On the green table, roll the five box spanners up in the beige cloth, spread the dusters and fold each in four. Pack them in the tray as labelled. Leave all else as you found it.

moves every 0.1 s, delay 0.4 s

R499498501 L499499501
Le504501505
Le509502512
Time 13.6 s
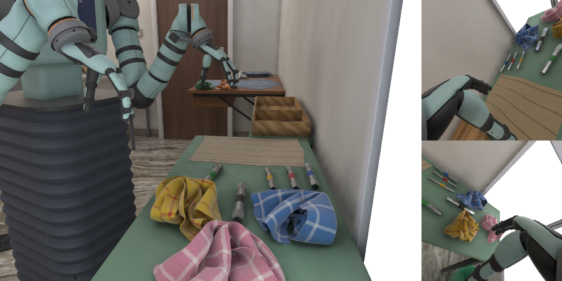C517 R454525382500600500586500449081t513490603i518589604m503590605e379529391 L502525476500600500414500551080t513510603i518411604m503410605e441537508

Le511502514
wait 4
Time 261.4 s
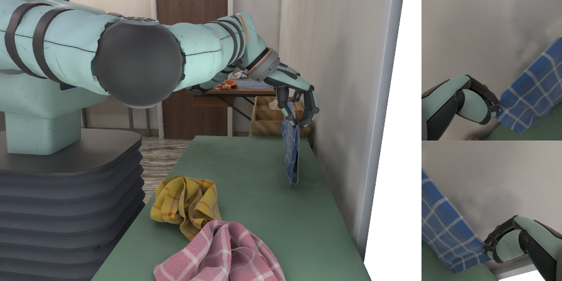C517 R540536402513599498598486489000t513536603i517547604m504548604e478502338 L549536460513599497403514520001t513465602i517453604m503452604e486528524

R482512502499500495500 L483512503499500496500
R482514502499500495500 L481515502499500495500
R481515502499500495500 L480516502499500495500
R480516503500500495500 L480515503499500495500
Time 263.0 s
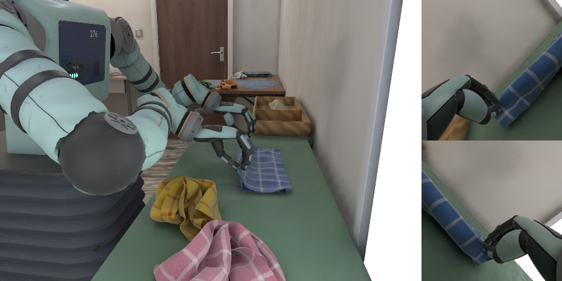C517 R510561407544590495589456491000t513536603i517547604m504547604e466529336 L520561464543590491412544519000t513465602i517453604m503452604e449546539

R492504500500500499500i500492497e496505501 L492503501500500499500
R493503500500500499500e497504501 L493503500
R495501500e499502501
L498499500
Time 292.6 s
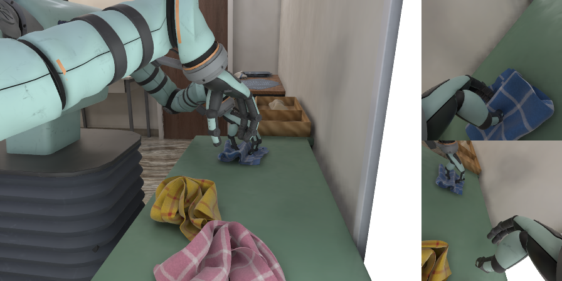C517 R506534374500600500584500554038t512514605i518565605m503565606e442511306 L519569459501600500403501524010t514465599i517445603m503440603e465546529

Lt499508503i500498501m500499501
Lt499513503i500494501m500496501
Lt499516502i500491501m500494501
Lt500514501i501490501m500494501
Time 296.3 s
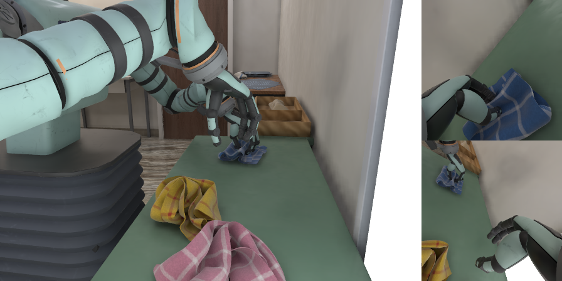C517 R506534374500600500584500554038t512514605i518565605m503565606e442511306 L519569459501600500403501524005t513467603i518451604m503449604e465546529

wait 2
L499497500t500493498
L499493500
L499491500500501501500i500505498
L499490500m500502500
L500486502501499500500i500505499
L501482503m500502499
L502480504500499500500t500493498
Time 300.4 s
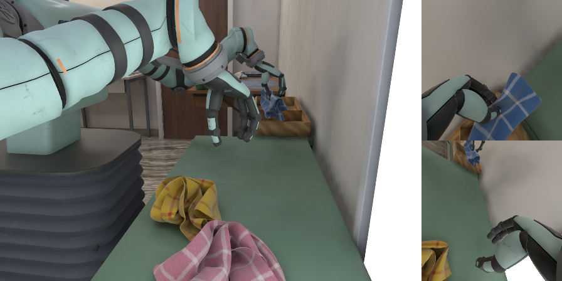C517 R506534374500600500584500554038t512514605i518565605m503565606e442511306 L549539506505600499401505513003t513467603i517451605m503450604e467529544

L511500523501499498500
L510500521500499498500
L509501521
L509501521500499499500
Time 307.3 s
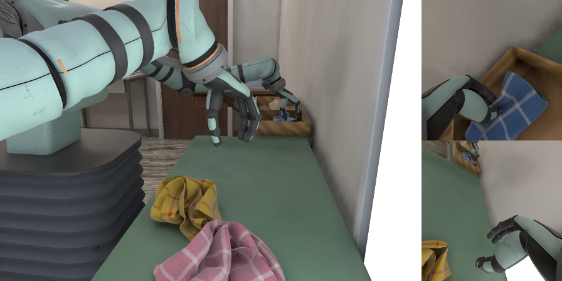C517 R506534374500600500584500554038t512514605i518565605m503565606e442511306 L565565530495600501401495514003t514467603i517451605m503450604e472531538

L491502501500501499500
L491503502
L492504502500500499500
L495504502
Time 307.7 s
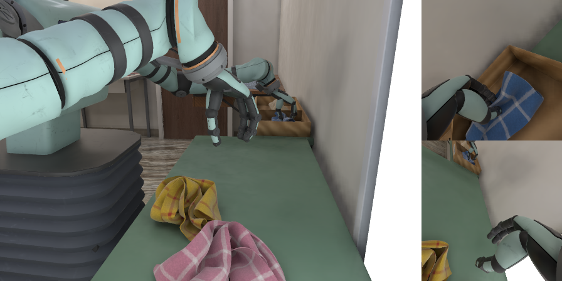C517 R506534374500600500584500554038t512514605i518565605m503565606e442511306 L562565530499600500401499515003t514467603i517451605m503451604e468533540

L498500501
hold
hold
hold
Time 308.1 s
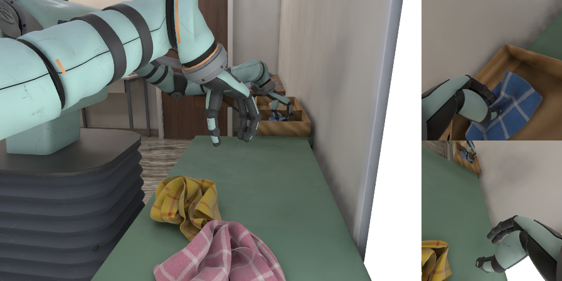C517 R506534374500600500584500554038t512514605i518565605m503565606e442511306 L560566531501600500401501515003t514467603i517452604m503451604e464534542

hold
L499500500
hold
L499500500
L499500500
L499501500m500502500
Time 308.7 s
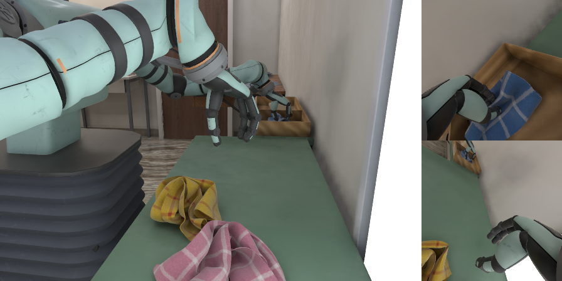C517 R506534374500600500584500554038t512514605i518565605m503565606e442511306 L559567531501600500401501515003t514467603i517452604m503451604e464534542

Lt500495499i500504499m500501501
Lt499503500i500498500m500498501
Lt499508501i500495501m500495501
Lt499509501i500494501m500494501
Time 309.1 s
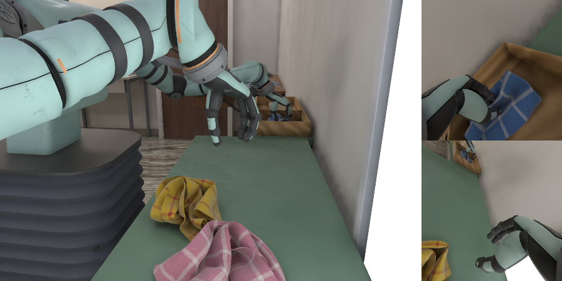C517 R506534374500600500584500554038t512514605i518565605m503565606e442511306 L559567531501600500401501515003t514467603i517452604m503451604e464534542

Lt499509502i501494501
Lt500508501i501494500m501495500
Lt500510501i501492500m501494500
Lt500510500m501494500
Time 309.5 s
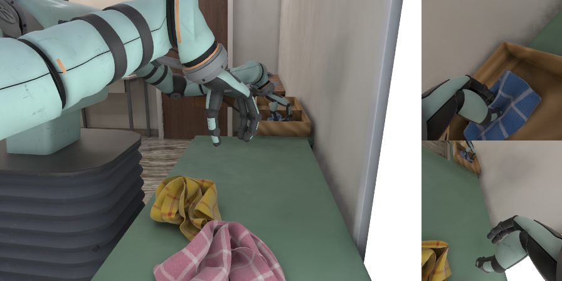C517 R506534374500600500584500554038t512514605i518565605m503565606e442511306 L559567531501600500401501515011t513472604i517449605m503448605e464534542

Li500495501
Lt500509500i500494500m500495500
hold
Lt501509500i499493500m499494500
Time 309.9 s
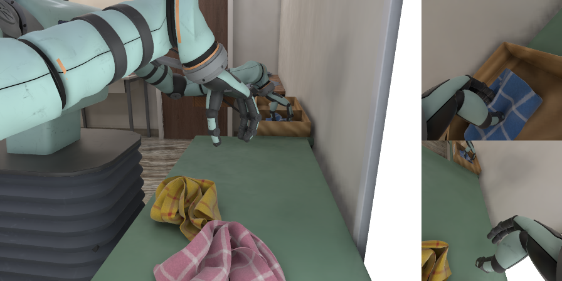C517 R506534374500600500584500554038t512514605i518565605m503565606e442511306 L560567531501600500401501515025t512479604i518441605m504441605e464534542

hold
Lt501509500i499494500m499493500
Li500495500
Lt500508500i500493500m500493500
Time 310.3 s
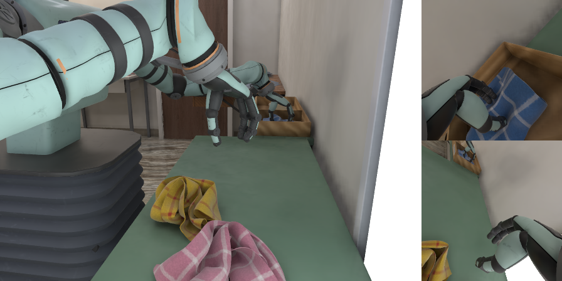C517 R506534374500600500584500554038t512514605i518565605m503565606e442511306 L559567531501600500401501515038t512486604i518435605m504436605e464534542

hold
Lt500506500i500494500m500493501
L500500499i500495500
Lt500506500i500493499m500493500
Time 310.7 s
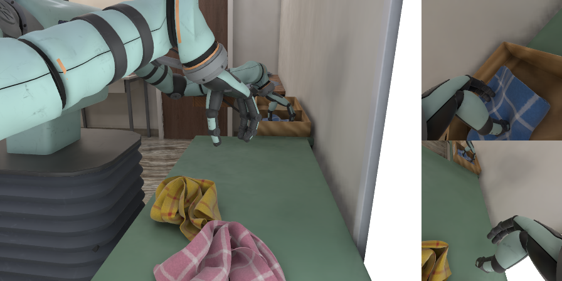C517 R506534374500600500584500554038t512514605i518565605m503565606e442511306 L559567531501600500401501515053t513494604i517428605m503429605e464534542

hold
Lt500506500i501494500m501491500
Li501498500
L499500500i500502501
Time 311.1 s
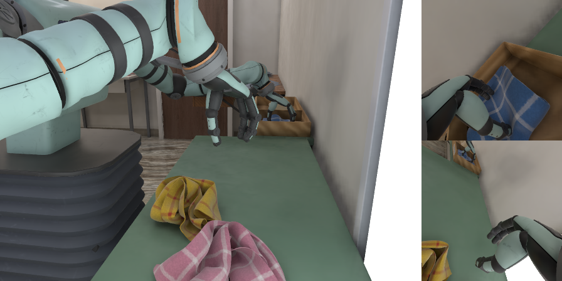C517 R506534374500600500584500554038t512514605i518565605m503565606e442511306 L560567531501600500401501515062t513498604i517423605m503425605e464535542

Lt501501500m500497500
Lt501494501i500505501m500503500
Lt501488501i500508501m500505500
Lt501486500i500508500m500506500
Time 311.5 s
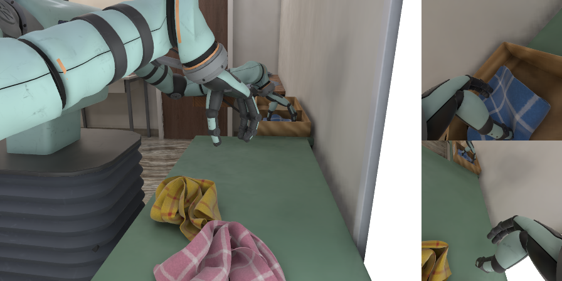C517 R506534374500600500584500554038t512514605i518565605m503565606e442511306 L560567531501600500401501515070t512502604i518420605m504420605e465535542

Li500507500
L499497500500501501500i500505500m500504500
L499491500i500505500m500505500
L499487499t500499500i500502500m500503500
L499484499t499502500m500502500
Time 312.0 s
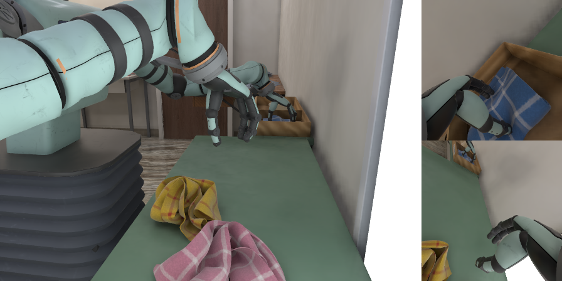C517 R506534374500600500584500554038t512514605i518565605m503565606e442511306 L560567531501600500401501515054t513492605i518426606m504425605e465535542

L497481499t499509500i500494500m500496501
L495477500t499506500i500498500m500498501
L495475500t500504500i500498500m500498500
L495475499i500499500m500501500
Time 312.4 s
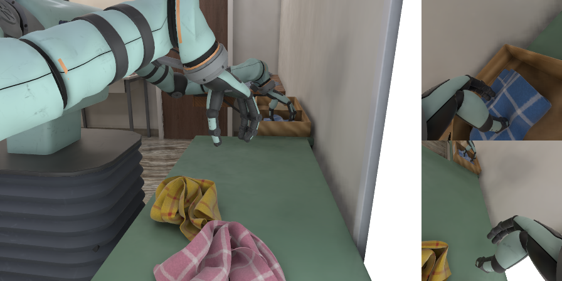C517 R506534374500600500584500554038t512514605i518565605m503565606e442511306 L560564531500600500401500516045t513488605i518431606m504429605e465532543

L495475500t500499500
L495475500t500495500i500502500m500502500
L496482500t500499500i500501500
L497491500t500499500
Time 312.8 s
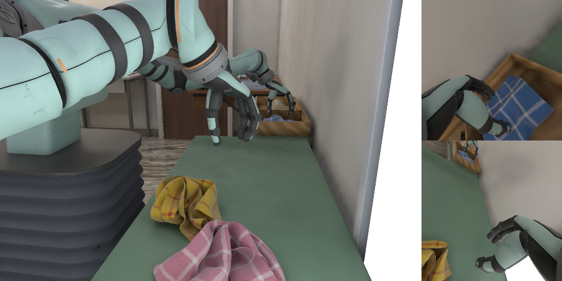C517 R506534374500600500584500554038t512514605i518565605m503565606e442511306 L558554531500600500401500516054t512494605i518427606m504427606e465528546

Lt500495499i500503499m500503499
Lt500501500i500499500m500501500
Lt500502500i500500499m500499500
L500504500t500504500i500498500m500498500
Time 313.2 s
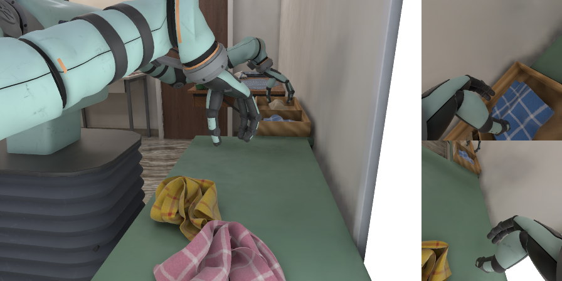C517 R506534374500600500584500554038t512514605i518565605m503565606e442511306 L557546531500600500401500516051t513492605i518428606m504428606e465525548

L502513500t500502500i500501500
L503518501t500503500i500498500m500497500
L503519501t500501500i500499500m500499500
L503520501t500504500i500496500m500497500
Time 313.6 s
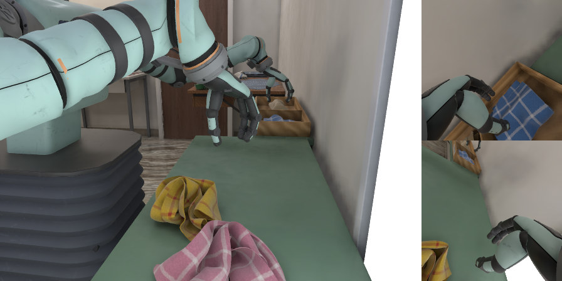C517 R506534374500600500584500554038t512514605i518565605m503565606e442511306 L557547531500600500401500516051t513492605i518428605m504429605e465525548

L503519501
L502516500
L500512500
L499509500e501508494
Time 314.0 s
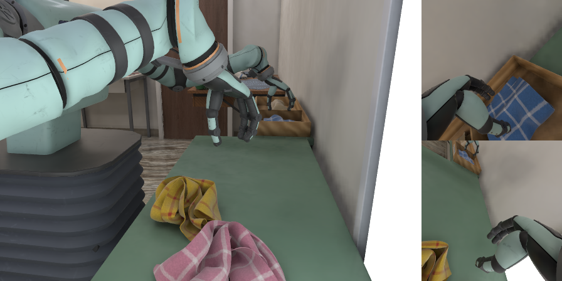C517 R506534374500600500584500554038t512514605i518565605m503565606e442511306 L559556531500600500401500516055t512494605i518427605m504427605e465529545

L499508499
L499509500
L499509500
L499506500
